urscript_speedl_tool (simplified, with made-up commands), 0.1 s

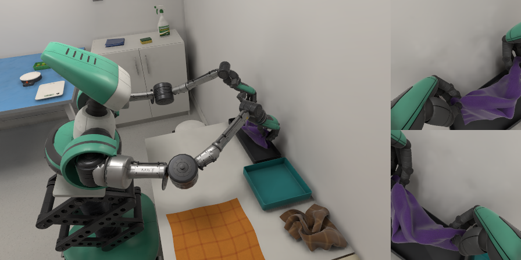R 256 696 820, -4 99 14, 94 -2 35, 0, tips 14 48 121, 29 52 125, 4 58 126, -13 50 122, -28 51 109. L 211 671 984, 3 99 -14, -99 1 -15, 0, tips 18 -49 120, 24 -61 126, 5 -54 124, -12 -53 121, -28 -54 109. Base. Camera 802, -3 63 78, 100 5 0

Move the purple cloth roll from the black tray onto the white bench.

right: speedl(in_tool([0.007, -0.018, -0.034, 0.00, 0.00, 0.00]), a=5)
right: rq_move(255)
right: set_thumb([0.000, 0.000, 0.000])
right: set_index([0.000, 0.000, 0.000])
right: set_middle([0.000, 0.000, 0.000])
right: set_ring([0.000, 0.000, 0.000])
right: set_little([0.000, 0.000, 0.000])
left: speedl(in_tool([0.008, 0.018, -0.039, 0.00, 0.00, 0.00]), a=5)
left: rq_move(255)
left: set_thumb([0.000, 0.000, 0.000])
left: set_index([0.000, 0.000, 0.000])
left: set_middle([0.000, 0.000, 0.000])
left: set_ring([0.000, 0.000, 0.000])
left: set_little([0.000, 0.000, 0.000])
set_base([0.000, 0.000, 0.00])
